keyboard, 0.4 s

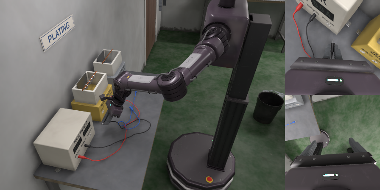R 133 479 1590, 0 100 0, 32 0 95, 110. L -198 836 835, -47 87 -18, -35 0 94, 11. Base. Camera 925, -1 62 78, 100 1 0

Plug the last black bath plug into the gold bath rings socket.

L> d16 r2 w50 e16 x11
